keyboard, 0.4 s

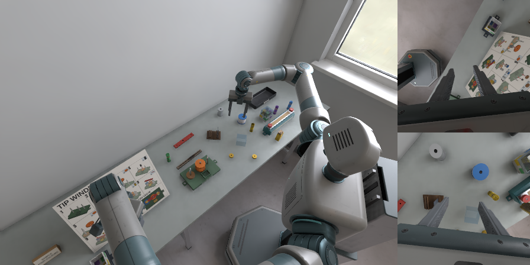R 227 925 903, 0 100 0, 98 0 -18, 79. L -237 766 225, 0 100 0, -98 1 20, 50. Base. Camera 1077, -1 77 63, 100 1 0

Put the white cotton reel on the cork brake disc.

R> d39 f38 w51 e2
